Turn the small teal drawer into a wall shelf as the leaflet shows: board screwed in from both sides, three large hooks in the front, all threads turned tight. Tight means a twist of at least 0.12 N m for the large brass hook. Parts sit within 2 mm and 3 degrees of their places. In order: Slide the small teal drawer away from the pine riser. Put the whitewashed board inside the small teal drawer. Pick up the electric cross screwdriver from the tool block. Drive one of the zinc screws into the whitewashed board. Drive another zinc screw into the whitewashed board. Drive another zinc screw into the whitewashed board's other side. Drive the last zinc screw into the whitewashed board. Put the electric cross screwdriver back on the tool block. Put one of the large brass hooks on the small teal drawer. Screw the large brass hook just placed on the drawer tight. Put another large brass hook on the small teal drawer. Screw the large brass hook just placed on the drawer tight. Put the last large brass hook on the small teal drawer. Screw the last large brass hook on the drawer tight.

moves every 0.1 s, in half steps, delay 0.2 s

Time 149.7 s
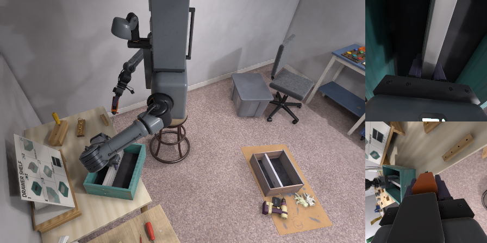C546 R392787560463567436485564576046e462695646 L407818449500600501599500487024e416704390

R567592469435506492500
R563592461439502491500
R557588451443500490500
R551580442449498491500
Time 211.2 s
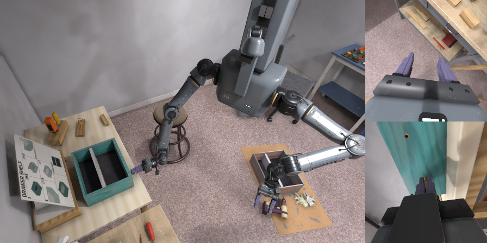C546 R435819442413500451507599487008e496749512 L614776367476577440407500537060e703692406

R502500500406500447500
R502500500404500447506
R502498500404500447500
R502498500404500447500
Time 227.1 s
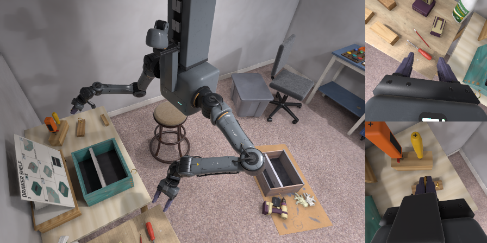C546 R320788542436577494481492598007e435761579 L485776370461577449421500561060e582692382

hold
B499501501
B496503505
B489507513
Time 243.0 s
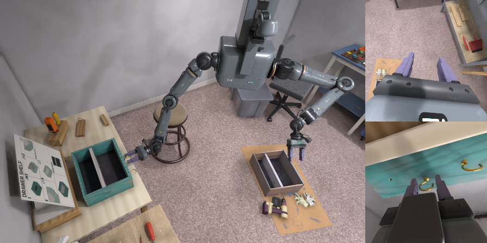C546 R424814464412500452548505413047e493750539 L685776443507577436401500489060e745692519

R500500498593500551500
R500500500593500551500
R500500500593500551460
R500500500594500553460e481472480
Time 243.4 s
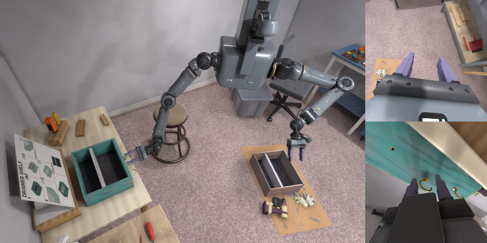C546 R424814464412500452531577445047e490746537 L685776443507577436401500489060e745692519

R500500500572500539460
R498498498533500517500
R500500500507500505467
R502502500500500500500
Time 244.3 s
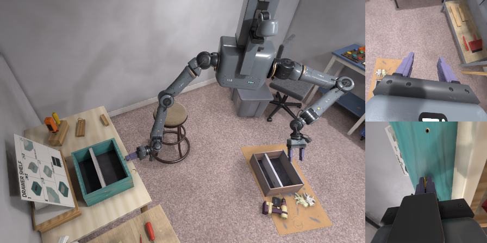C546 R424814464412500452499600501008e486741533 L685776443507577436401500489060e745692519

R502502500404500447500
R502502500404500447500
R502502500404500446500
R502502500404500446500
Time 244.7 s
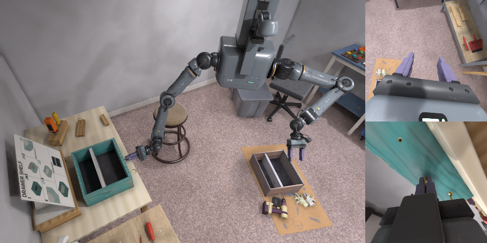C546 R424814464412500452529579447008e488744535 L685776443507577436401500489060e745692519

R502502500404500447500
R502502500404500447500
R502502500404500446500
R502502500404500446500
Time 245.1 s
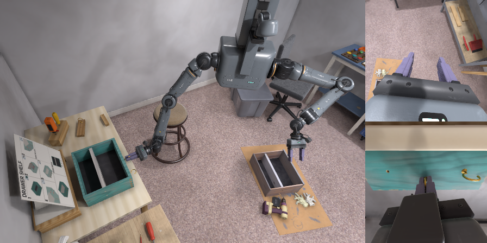C546 R424814464413500451548508413008e492749538 L685776443507577436401500489060e745692519

R502502500404500446500
R502502500404500446500
R502502500406500445500
R502502500406500445500
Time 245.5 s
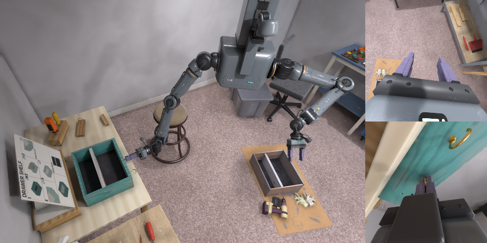C546 R423814464413500451532424443008e497754540 L685776443507577436401500489060e745692519

R502502500404500447500
R502502500404500447500
R502502500406500447500
R502502500406500447500e508504500
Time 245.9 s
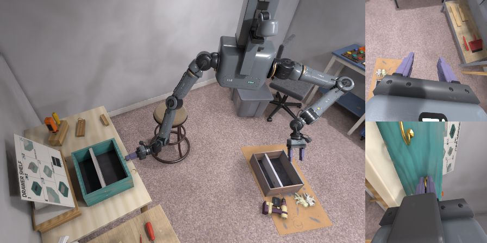C546 R423814464413500451494401512008e501756541 L685776443507577436401500489060e745692519

R502502500406500445500
R502502500406500447500
R502502500406500447500
R502502500406500447500
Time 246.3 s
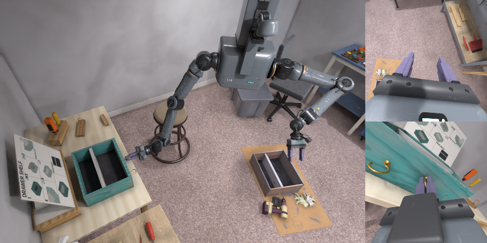C546 R423814464413500451463436567008e502757541 L685776443507577436401500489060e745692519

R502502500406500447500
R502502500406500445500
R502502500406500445500
R502502500406500447500
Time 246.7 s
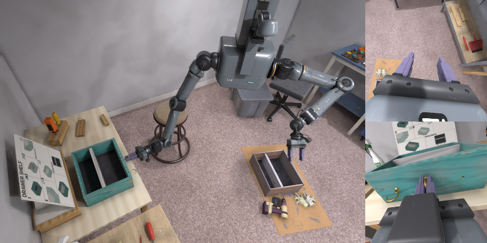C546 R423814464413500451452514586008e506759542 L685776443507577436401500489060e745692519

R502502500406500447500
R502502500406500447500e511506506
R502502500406500447500
R502502500413500450539
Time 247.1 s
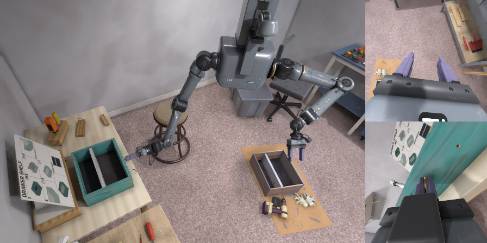C546 R423814464413500451473583549008e509761543 L685776443507577436401500489060e745692519

R502502502446500469500
hold
hold
hold
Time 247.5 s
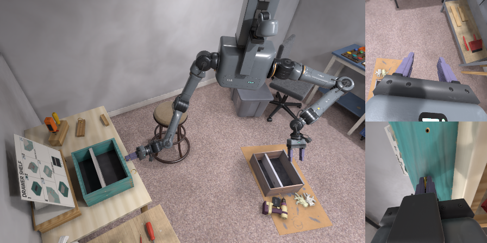C546 R423814464413500451500600500008e512763544 L685776443507577436401500489060e745692519

hold
R498498498500500500500
hold
hold
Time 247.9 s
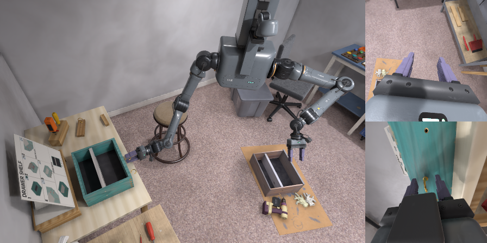C546 R424814464413500451500600501047e512763545 L685776443507577436401500489060e745692519

hold
R500500500540500524500
R500500500582500545500
R500500500593500551500
R500500500594500553500
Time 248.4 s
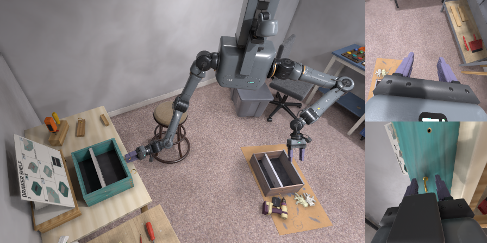C546 R424814464413500451492599513047e512763544 L685776443507577436401500489060e745692519

R500500500594500553500
R500500500594500553500
R500500500594500553500e482488492
R500500500593500551500
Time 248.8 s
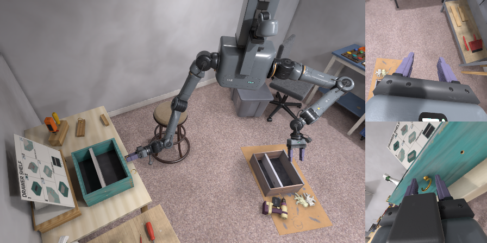C546 R424814464413500451459555573047e508761543 L685776443507577436401500489060e745692519

R498500500593500551500
R500500500594500553500
R502500500594500553500
R500500500596500553500
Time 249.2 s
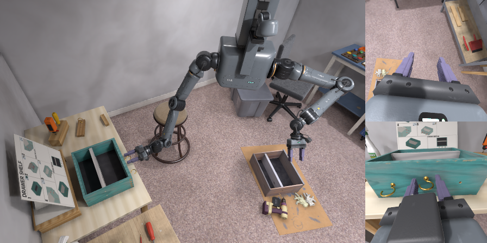C546 R424814464413500451454465582047e504758541 L685776443507577436401500489060e745692519

R498500500594500553500
R500500500594500553500
R500500500594500553500
R500500500593500551500
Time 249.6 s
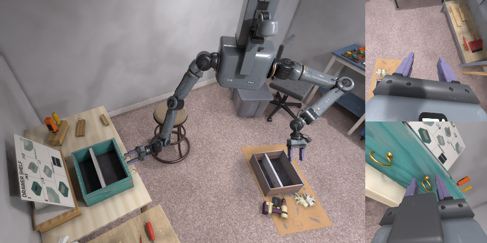C546 R424814464413500451482407532047e501757541 L685776443507577436401500489060e745692519

R500500498593500551500e480484494
R500500498594500553500
R498500500594500553500
R500502502594500553500
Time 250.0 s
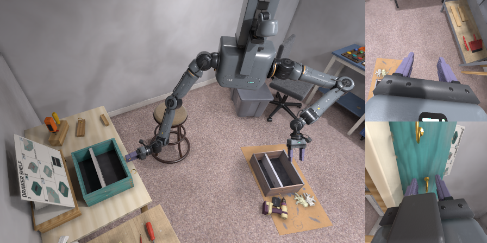C546 R424814464413500451517406469047e498754540 L685776443507577436401500489060e745692519

R500500500594500553500
R500498498593500551500
R500500500595500551500
R500500500596500553500e477480491
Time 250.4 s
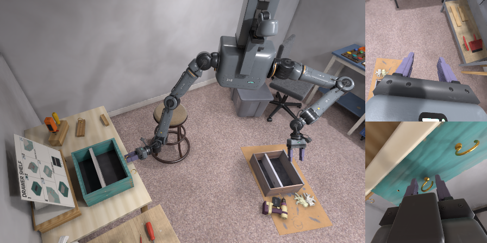C546 R424814464413500452547473416047e494751539 L685776443507577436401500489060e745692519

R500500500594500553500
R500500498594498553500
R500500500593500551500
R500500500593500551460
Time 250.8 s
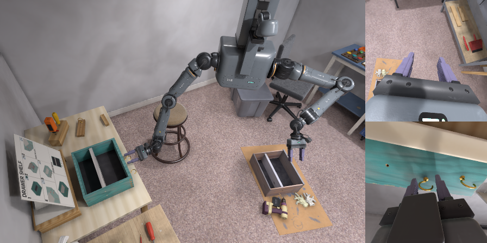C546 R424814464412500452541554426047e490747537 L685776443507577436401500489060e745692519

R500500500594500553460
R500500500587500548460
R500500500554500529460
R498498500519500510472
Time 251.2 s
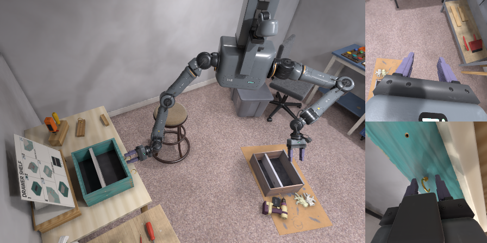C546 R424814464413500452508599485035e487742533 L685776443507577436401500489060e745692519

R500500500
hold
hold
hold
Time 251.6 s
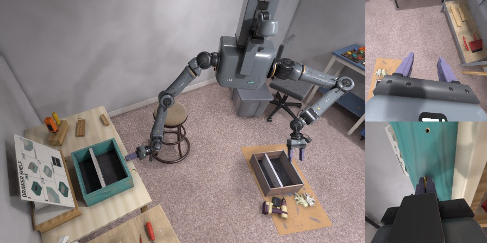C546 R423814464413500452499600501008e486741533 L685776443507577436401500489060e745692519

R500502500460500476500
R500502500418500453500
R500502500404500447500
R500502500404500447500
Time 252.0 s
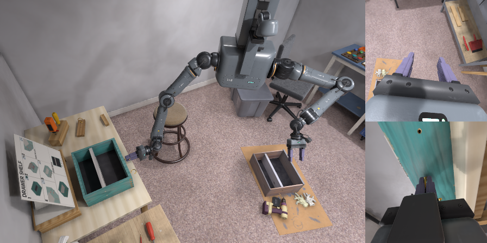C546 R423814464413500451517594471008e487743535 L685776443507577436401500489060e745692519

R500502500404500446500
R500502500404500446500
R500502500404502446500
R500502500406502447500
